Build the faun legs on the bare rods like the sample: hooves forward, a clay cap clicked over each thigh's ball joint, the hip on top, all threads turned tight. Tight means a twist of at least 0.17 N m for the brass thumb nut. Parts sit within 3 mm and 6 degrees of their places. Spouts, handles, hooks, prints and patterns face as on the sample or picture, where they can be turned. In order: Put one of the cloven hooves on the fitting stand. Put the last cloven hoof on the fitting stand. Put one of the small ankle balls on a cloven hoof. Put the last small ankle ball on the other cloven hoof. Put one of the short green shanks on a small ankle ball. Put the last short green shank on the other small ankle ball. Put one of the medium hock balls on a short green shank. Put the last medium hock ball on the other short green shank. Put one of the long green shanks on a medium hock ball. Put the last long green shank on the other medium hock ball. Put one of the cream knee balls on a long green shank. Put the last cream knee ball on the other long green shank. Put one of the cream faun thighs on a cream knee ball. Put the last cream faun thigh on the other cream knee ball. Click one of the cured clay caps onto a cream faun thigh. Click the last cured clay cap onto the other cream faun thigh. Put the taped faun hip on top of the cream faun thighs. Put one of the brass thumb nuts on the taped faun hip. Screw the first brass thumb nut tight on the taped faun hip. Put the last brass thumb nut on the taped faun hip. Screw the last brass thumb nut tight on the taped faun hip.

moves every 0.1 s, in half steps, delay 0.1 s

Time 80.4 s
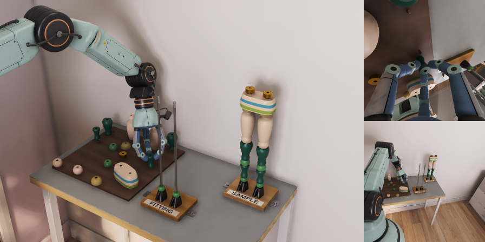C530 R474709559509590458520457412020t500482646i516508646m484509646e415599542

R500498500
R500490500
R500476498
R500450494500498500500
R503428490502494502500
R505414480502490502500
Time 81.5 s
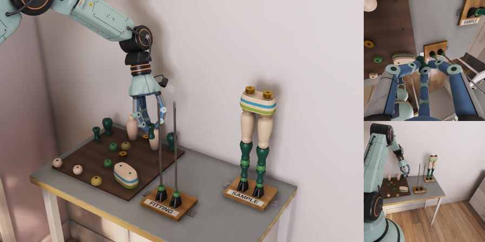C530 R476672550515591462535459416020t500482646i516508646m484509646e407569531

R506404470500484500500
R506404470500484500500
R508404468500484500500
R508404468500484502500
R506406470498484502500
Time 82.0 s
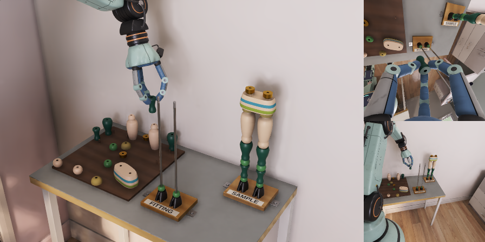C530 R478645542521592466548460422020t500482646i516508646m484509646e398553520

R508406466498482500500
R511414455498482498500
R514426441498480498500i487494494m513492493
R517456431498482500500
R517484429498484500500
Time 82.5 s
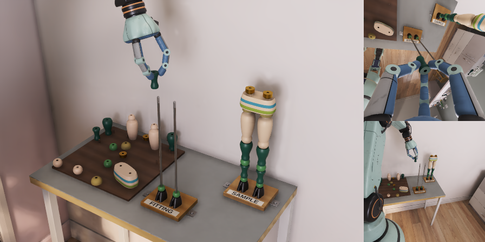C530 R481625528527591469561459432020t500482646i516509646m484509646e390543509

R514500447498490500500
R506504468498494500500
R503504486
hold
hold
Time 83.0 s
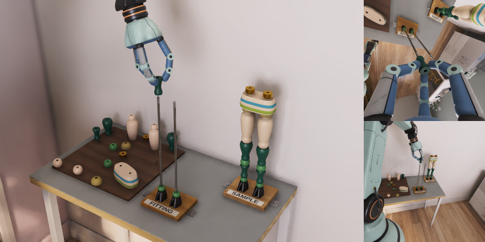C530 R483625520529591470565458436020t500482646i516509646m484509646e389541506

hold
R500504500504500502500
R500508500506500502500
R500512500506500502500
R500516500
R500522500
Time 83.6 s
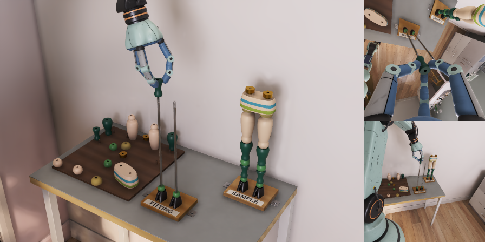C530 R483627520527592473565462435020t500482646i516509646m484509646e390542506

R500530500
R500538502
R500546502498500498500
R500558500494500496500
R498568502493500491500
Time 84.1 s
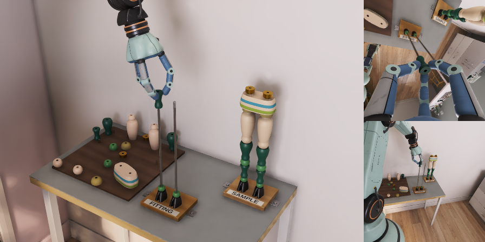C530 R483638520528592472565460435020t500482646i516509646m484509646e393544508

R498572502491500489500
R500570500491500491500
R500574500
R500580500
R502586500502500500500
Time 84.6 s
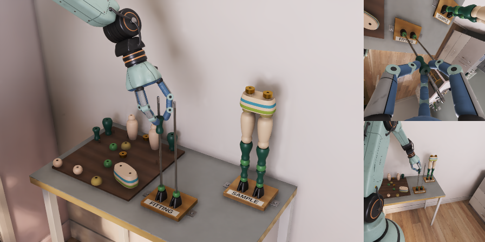C530 R483658520534588466562452438020t500483646i516509646m484509646e400551513

R500588500504500502500
R500592498
R500592498
R500588500
R500582500
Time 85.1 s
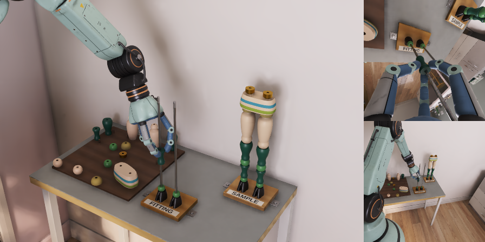C530 R483683520532589467563454437020t500483646i516509646m484509646e411563518

R500566500
R500546500
R500528500m514493493
R500518500
R500508500
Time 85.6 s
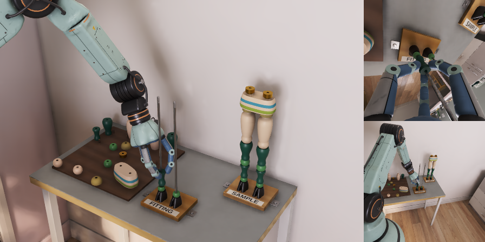C530 R483697520533589467563454437020t500483646i516509646m484509646e416571520

R500502500
hold
hold
hold
Rt500505498i493496497m507496497
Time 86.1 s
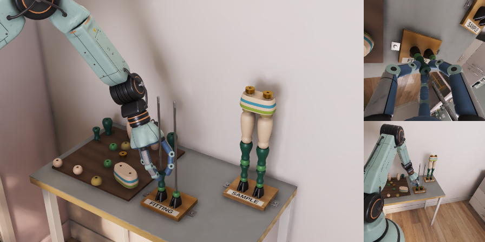C530 R483697520533589468563454437020t500483646i516509646m484509646e416571520

Rt500501500i499500500m501500500
Rt500498500i502501500m498501500
Rt500496500i503502500m497502500
Rt500492499i506504499m494503499
Rt500493500
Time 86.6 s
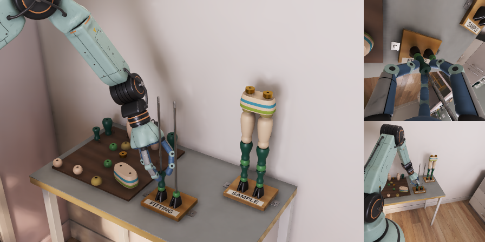C530 R483697520533589467563454437029t500478646i520511647m481511647e416571520

Rm496502500
Ri501501500
hold
hold
R496490504
R489478509
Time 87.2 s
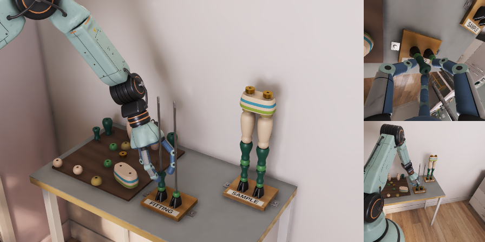C530 R483696520533589467563454437037t500473646i523513646m477513646e415570520

R472474528
R453480549502502502500
R443488568510508507500
R443496578517512513500
R444500583521516517500
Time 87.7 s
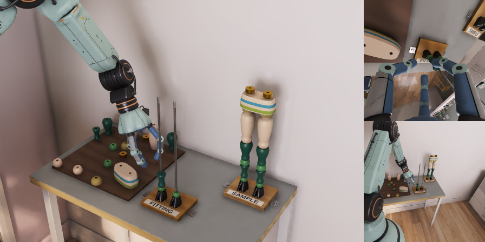C530 R471692535527592472561461431037t500473646i523513646m477513646e408565525

R444502585525518520500
R444502585525518520500
R446502583523518520500
R446504583523520522500
R446504585523520524500
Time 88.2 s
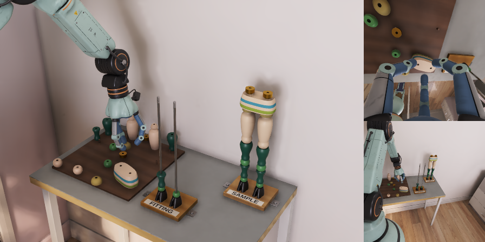C530 R455693558507599489552487416037t500473646i523513646m477513646e404566530

R446504585521518523500
R446502583521518523500
R446502585521520523500
R446504583518520525500
R446508583518518525500
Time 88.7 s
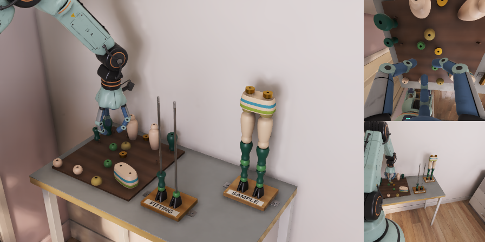C530 R439693582485599508536513407037t500473646i523513646m477513646e403570536

R451510581518518525500
R455520571516518525500
R462530560513516523500
R475528540509512517500
R484522523507508511500
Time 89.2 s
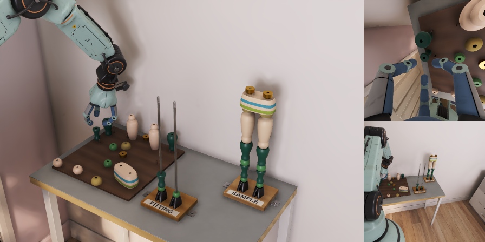C530 R428699600468592523518529406037t500473646i523513646m477513646e404579543

R493512510506504506500
hold
hold
hold
R500510498
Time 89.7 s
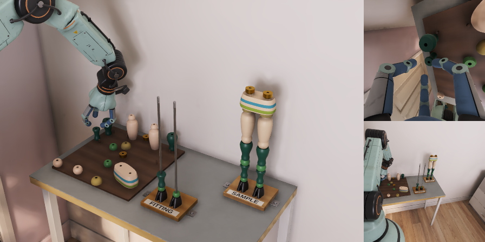C530 R427700602466591526515532406037t500473646i523513646m477513646e405581543

R498520498500498500500
R498530500
R500536500
R500530500
R500520500
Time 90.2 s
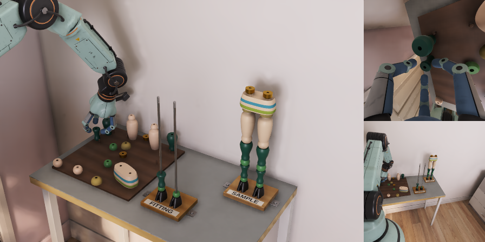C530 R427708601466590525516532407037t500473646i523513646m477513646e407586545

R500510500
hold
hold
Rt500505500i497498500m504498500
hold
Rt500505500i496498500m504497500
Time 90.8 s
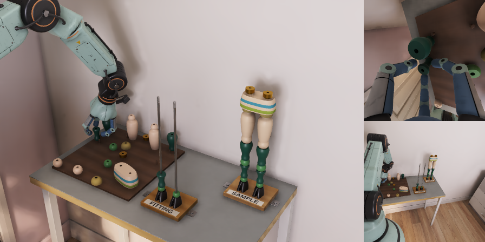C530 R427709601466591525516532407031t500477646i521512646m479512647e407587545

Rt500505500i496498500m504497500
Rt500505500i496498500m504497500
Rt500505500i496498500m504498500
Rt500499500i496497500m501500500
Rt500503498i496497498m505497497
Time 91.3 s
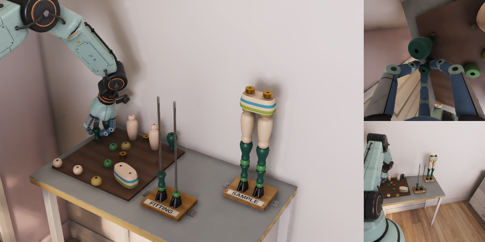C530 R427709601466591525516532407023t500481647i517510647m483510647e407587545

Rt500508496i491495495m510494494
hold
Rm509495496
hold
Rm508495497
